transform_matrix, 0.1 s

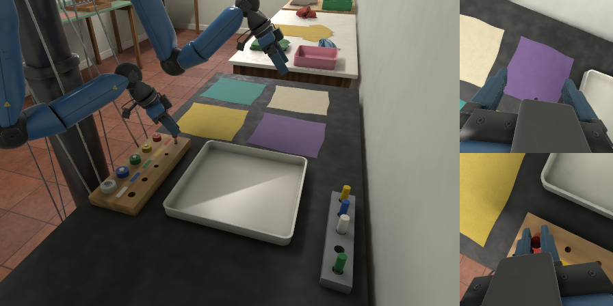R 274 39 85, 40 28 -87, 58 -82 0, 17. L 570 291 250, 57 10 -82, 17 -98 0, 92. Base. Camera 711 -716 594, -25 78 -58, 95 31 0
right matrix: 0.710 0.579 0.402 0.274 0.504 -0.816 0.285 0.039 0.493 0.000 -0.870 0.085; gripper: 0.017
left matrix: 0.805 0.174 0.567 0.570 0.142 -0.985 0.099 0.291 0.576 0.001 -0.818 0.250; gripper: 0.092
base: 0.000 0.000 0.000

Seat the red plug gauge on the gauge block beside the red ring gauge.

right matrix: 0.723 0.579 0.378 0.275 0.512 -0.816 0.269 0.040 0.464 -0.001 -0.886 0.085; gripper: 0.011
left matrix: 0.805 0.174 0.567 0.570 0.142 -0.985 0.099 0.291 0.575 0.001 -0.818 0.250
